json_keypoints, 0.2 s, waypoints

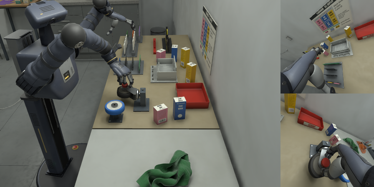R 428 29 119, 0 0 -100, 94 -35 0, 43, tips 15 18 124, 24 76 126, 6 76 125, -10 40 66, -21 39 60. L 346 292 301, 0 0 -100, -79 -61 0, 96, tips 15 36 106, 21 -129 107, 4 -130 108, -13 -131 104, -31 -125 83. Base. Camera 776 -1053 801, -20 81 -55, 98 22 -3
{"right": {"points": [428.2, 29.1, 238.6, 398.5, 40.4, 118.7, 457.6, 18.3, 118.6], "thumb": [15.5, 17.8, 124.4], "index": [23.7, 75.9, 125.9], "middle": [6.5, 75.7, 125.3], "ring": [-9.6, 39.8, 65.9], "little": [-21.1, 38.9, 59.6]}, "left": {"points": [346.0, 292.5, 421.2, 299.9, 257.0, 301.3, 391.8, 327.7, 301.1], "thumb": [15.3, 36.2, 106.3], "index": [21.1, -129.5, 106.6], "middle": [3.9, -130.2, 107.8], "ring": [-12.7, -130.9, 104.5], "little": [-30.7, -125.0, 83.4]}, "base": [0.0, 0.0, 0.000]}

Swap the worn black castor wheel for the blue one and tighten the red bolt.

{"right": {"points": [428.0, 29.7, 238.0, 405.7, 52.0, 118.0, 450.6, 7.8, 118.0], "thumb": [15.7, 17.3, 124.4], "middle": [6.5, 75.8, 125.4], "ring": [-9.7, 40.2, 65.2], "little": [-21.0, 38.8, 59.3]}, "left": {"points": [346.1, 292.0, 421.2, 299.9, 256.5, 301.3, 391.9, 327.3, 301.1], "thumb": [15.2, 36.8, 106.7], "index": [21.0, -129.5, 106.6], "middle": [3.9, -130.2, 107.7], "ring": [-12.6, -130.7, 104.6], "little": [-30.5, -124.7, 84.0]}, "base": [0.1, 0.0, 0.000]}
